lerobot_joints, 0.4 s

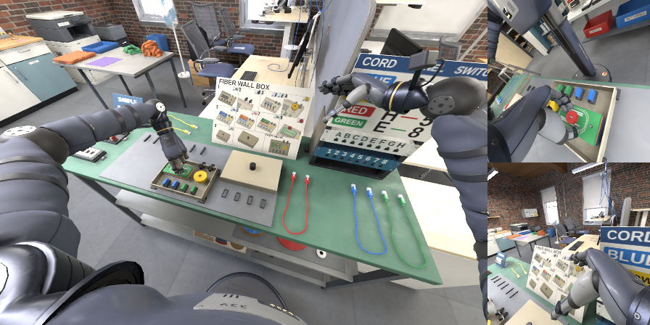R joints 56 44 -31 108 -107 58 -131, 586 -114 333, 12 75 -65, 95 11 30, 96, tips 15 -12 123, 21 106 124, 4 106 125, -13 107 122, -28 104 102. L joints 82 56 -97 71 122 -96 -123, 478 369 56, 0 0 -100, 72 70 0, 35, tips 16 -22 125, 23 -72 125, 6 -72 125, -10 -40 66, -22 -39 59. Torso joints 706. Base. Camera 126 17 564, 64 14 -76, 21 -98 0
{"right_j1.pos": 56.1, "right_j2.pos": 44.0, "right_j3.pos": -31.1, "right_j4.pos": 108.2, "right_j5.pos": -107.3, "right_j6.pos": 57.8, "right_j7.pos": -131.2, "right_grip.pos": 100, "right_thumb_x.pos": 14.9, "right_thumb_y.pos": -12.0, "right_thumb_z.pos": 123.1, "right_index_x.pos": 21.1, "right_index_y.pos": 105.6, "right_index_z.pos": 124.2, "right_middle_x.pos": 3.9, "right_middle_y.pos": 106.3, "right_middle_z.pos": 125.3, "right_ring_x.pos": -12.5, "right_ring_y.pos": 106.7, "right_ring_z.pos": 121.6, "right_little_x.pos": -28.1, "right_little_y.pos": 104.4, "right_little_z.pos": 102.2, "left_j1.pos": 82.3, "left_j2.pos": 56.1, "left_j3.pos": -97.3, "left_j4.pos": 70.8, "left_j5.pos": 121.5, "left_j6.pos": -96.2, "left_j7.pos": -123.2, "left_grip.pos": 37, "left_thumb_x.pos": 15.5, "left_thumb_y.pos": -21.5, "left_thumb_z.pos": 124.5, "left_index_x.pos": 23.3, "left_index_y.pos": -71.8, "left_index_z.pos": 125.4, "left_middle_x.pos": 6.2, "left_middle_y.pos": -71.8, "left_middle_z.pos": 125.1, "left_ring_x.pos": -9.8, "left_ring_y.pos": -40.4, "left_ring_z.pos": 65.9, "left_little_x.pos": -21.5, "left_little_y.pos": -39.3, "left_little_z.pos": 59.2, "t1.pos": 705.9, "forward.pos": 0.0, "left.pos": 0.0, "turn_left.pos": 0.0}

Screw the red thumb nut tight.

{"right_j1.pos": 56.1, "right_j2.pos": 44.0, "right_j3.pos": -31.1, "right_j4.pos": 108.3, "right_j5.pos": -107.4, "right_j6.pos": 57.9, "right_j7.pos": -131.1, "right_grip.pos": 100, "right_thumb_x.pos": 14.9, "right_thumb_y.pos": -12.0, "right_thumb_z.pos": 123.1, "right_index_x.pos": 21.1, "right_index_y.pos": 105.6, "right_index_z.pos": 124.3, "right_middle_x.pos": 3.9, "right_middle_y.pos": 106.3, "right_middle_z.pos": 125.3, "right_ring_x.pos": -12.6, "right_ring_y.pos": 106.7, "right_ring_z.pos": 121.6, "right_little_x.pos": -28.1, "right_little_y.pos": 104.3, "right_little_z.pos": 102.2, "left_j1.pos": 82.1, "left_j2.pos": 56.8, "left_j3.pos": -96.9, "left_j4.pos": 71.2, "left_j5.pos": 122.0, "left_j6.pos": -95.5, "left_j7.pos": -122.6, "left_grip.pos": 28, "left_thumb_x.pos": 14.5, "left_thumb_y.pos": -26.0, "left_thumb_z.pos": 124.5, "left_index_x.pos": 23.3, "left_index_y.pos": -67.3, "left_index_z.pos": 125.4, "left_middle_x.pos": 6.2, "left_middle_y.pos": -67.3, "left_middle_z.pos": 125.1, "left_ring_x.pos": -9.8, "left_ring_y.pos": -40.4, "left_ring_z.pos": 65.3, "left_little_x.pos": -21.4, "left_little_y.pos": -39.3, "left_little_z.pos": 58.6, "t1.pos": 706.0, "forward.pos": 0.0, "left.pos": 0.0, "turn_left.pos": 0.0}
